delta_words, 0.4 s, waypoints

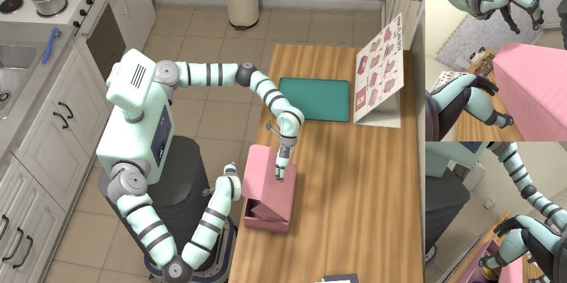R -117 1359 797, -2 99 16, 11 -16 98, 56, tips 12 5 105, 18 74 106, 4 73 105. L 64 1386 836, -2 100 -1, 26 1 97, 55, tips 13 -5 105, 18 -73 105, 3 -73 105. Base. Camera 2454, -11 81 58, 99 13 0

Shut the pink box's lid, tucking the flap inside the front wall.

R left 14 down 39 away 29 tipnear 15 cw 4 tipleft 14 open 1t500500500i500500500m500501500 L left 20 down 34 near 5 tipaway 2 ccw 3 tipleft 3 close 1t500500500i500500500
